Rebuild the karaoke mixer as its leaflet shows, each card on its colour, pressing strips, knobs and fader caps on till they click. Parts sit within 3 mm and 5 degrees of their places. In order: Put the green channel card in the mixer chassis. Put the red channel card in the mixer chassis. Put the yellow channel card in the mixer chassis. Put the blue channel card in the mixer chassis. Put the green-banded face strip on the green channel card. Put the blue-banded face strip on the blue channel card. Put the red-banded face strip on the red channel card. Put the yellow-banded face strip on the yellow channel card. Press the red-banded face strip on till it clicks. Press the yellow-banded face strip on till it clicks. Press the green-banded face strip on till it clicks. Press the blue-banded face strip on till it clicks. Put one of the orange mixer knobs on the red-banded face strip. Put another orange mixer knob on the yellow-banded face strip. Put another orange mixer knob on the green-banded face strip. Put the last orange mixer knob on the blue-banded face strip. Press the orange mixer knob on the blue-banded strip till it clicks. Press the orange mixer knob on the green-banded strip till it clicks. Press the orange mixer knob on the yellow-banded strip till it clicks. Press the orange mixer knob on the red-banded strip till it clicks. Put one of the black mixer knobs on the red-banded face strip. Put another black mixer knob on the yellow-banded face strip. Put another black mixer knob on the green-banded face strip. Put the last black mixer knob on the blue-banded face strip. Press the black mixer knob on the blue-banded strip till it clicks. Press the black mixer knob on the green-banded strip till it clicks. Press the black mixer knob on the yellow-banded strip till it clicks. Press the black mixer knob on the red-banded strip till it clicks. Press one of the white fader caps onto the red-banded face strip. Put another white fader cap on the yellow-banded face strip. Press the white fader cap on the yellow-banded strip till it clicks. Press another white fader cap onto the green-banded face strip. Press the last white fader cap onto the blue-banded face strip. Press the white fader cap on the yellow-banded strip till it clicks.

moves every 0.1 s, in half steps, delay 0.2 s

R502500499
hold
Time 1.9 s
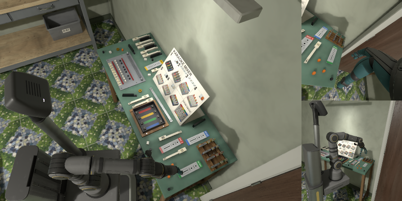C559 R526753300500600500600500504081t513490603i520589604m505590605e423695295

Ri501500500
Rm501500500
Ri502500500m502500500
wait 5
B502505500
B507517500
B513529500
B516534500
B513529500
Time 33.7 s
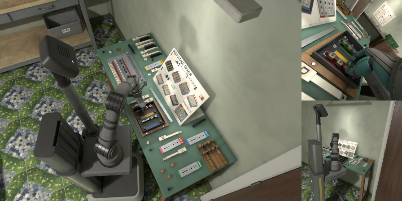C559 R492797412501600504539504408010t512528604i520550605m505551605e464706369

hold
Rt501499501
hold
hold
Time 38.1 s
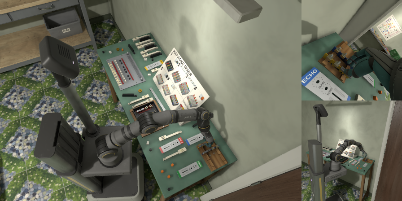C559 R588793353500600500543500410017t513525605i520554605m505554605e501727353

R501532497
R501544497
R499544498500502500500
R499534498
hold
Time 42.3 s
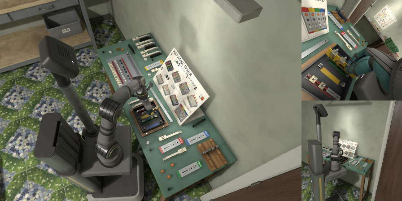C559 R497788402498600505542505410005t513532604i519549605m506549605e461700358

R494532502
R499516498
hold
hold
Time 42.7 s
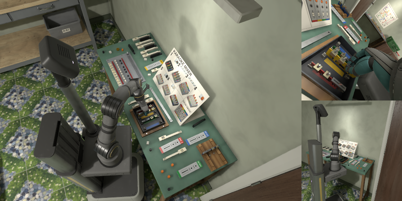C559 R496793403497600505542506409005t513532604i519549605m506549605e462702361

hold
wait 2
Ri499492497m498491496
R503498498
hold
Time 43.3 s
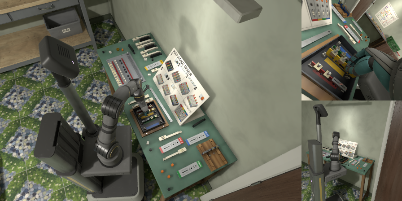C559 R496794403497600505542506409005t513532604i520549605m505549605e462702361

hold
R502500499499498498500t501516494m500493497
R502506499495496496500
R501510502493496493500
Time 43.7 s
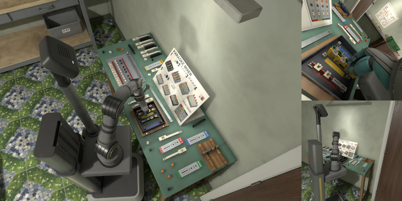C559 R496794403498600505543505410005t513531604i520549605m504549605e462702361

R501514502490494492500
R501514502
R502514499
R502514499e511506507
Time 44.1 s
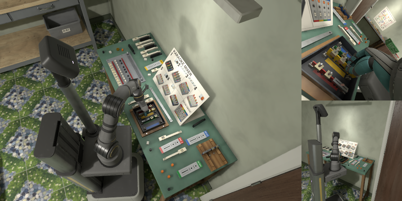C559 R496795403501600501545500411005t512531604i520549605m504549605e463703364

R504512500
R506510501501500497500
R504510500502500496500
R502510499503500493500
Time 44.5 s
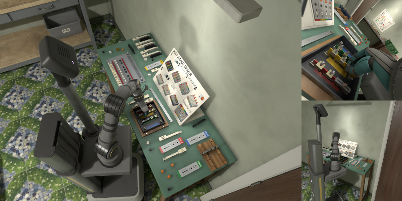C559 R497798404502600500545499411005t512531604i520549605m504549605e464704365

R501512497503500493500
R501514497
R501516497
R501516497
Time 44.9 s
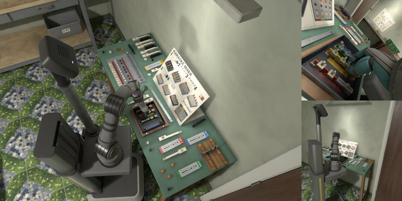C559 R496799403505600501545499411005t512531604i520549605m504549605e464704366

R501512497
hold
hold
Rt501515494i499492497
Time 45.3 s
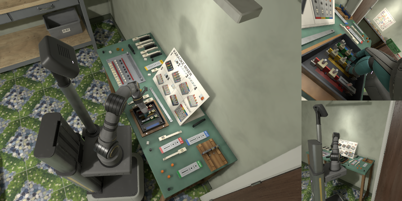C559 R496802403505600501545499411005t512531604i520549605m504549605e465705367

Rt501507498i500496499m500496499
Rt500499500i500501500m500501500
hold
Rt500499500i499502500m500502500
Rt500498500i500502500m500502500
Rt500497500i500504500m500504500
Rt500496500
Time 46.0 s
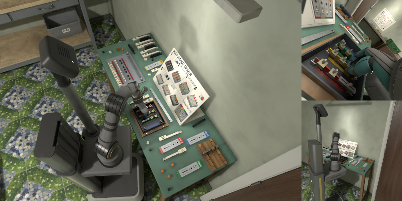C559 R496802403505600501545499411010t512529605i520551605m504551605e465705367

Ri500502500m500502500
hold
Rm501500500
R502484499
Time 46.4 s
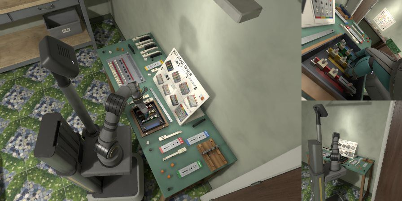C559 R496802403505600501545499411016t512525605i520554605m504554605e465705367

R502458499
R507430493
R519408485
R545416469
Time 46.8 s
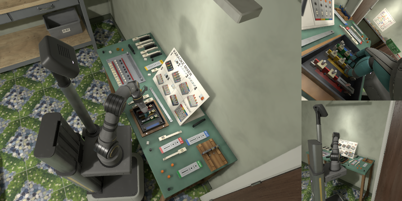C559 R497795403505600501545499411016t512525605i520554605m505554605e463703364

R576442452501500502500
R604470436
R618488428499502503500
R622494423
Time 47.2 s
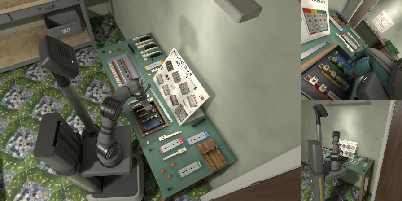C559 R508786396504600502545500411016t512525605i520554605m505554605e462700357

R623498422
R623498422
R623498422498500501500
R622498420
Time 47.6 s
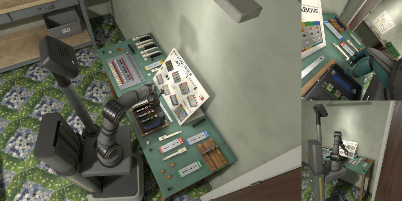C559 R527786384503600501544500410016t512525605i520554605m505554605e466700355

R622500420498502501500
R622500423
R622500423500502500500
R623498422
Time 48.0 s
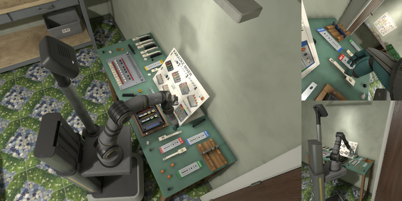C559 R544786373502600501544500410016t512525605i520554605m505554605e473703354

R623498422
R623498422500500500500
R622500423
R622500423500502500500
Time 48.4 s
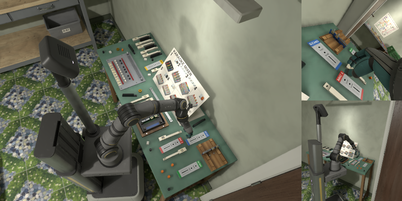C559 R565786360501600500543500410016t512525605i520554605m505554605e483708353

R623500425500502500500
R618506428
R608516432500500500500
R583530448500500500500
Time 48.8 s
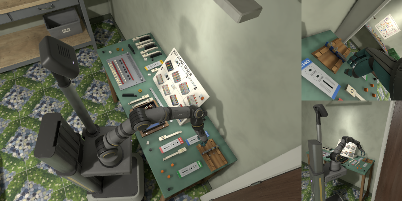C559 R582786349500600500542500409016t512525605i520554605m505554605e495718351

R551540468
R522538486
hold
R502512499
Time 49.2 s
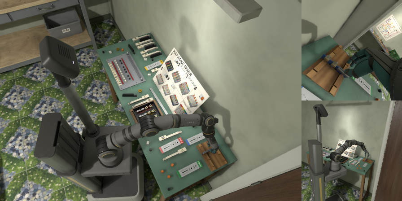C559 R592792342500600500542500409016t512525605i520554605m505554605e503729349

hold
hold
hold
hold
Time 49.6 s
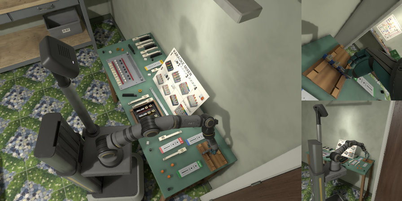C559 R592793342500600500542500409016t512525605i520554605m505554605e503729350

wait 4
R497516499
R497532499
R499544498
R499544498
R500532500
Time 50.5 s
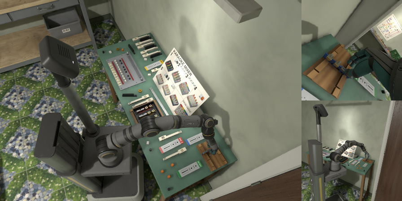C559 R592796342500600500542500409016t512525605i520554605m505554605e504730350

hold
hold
hold
hold
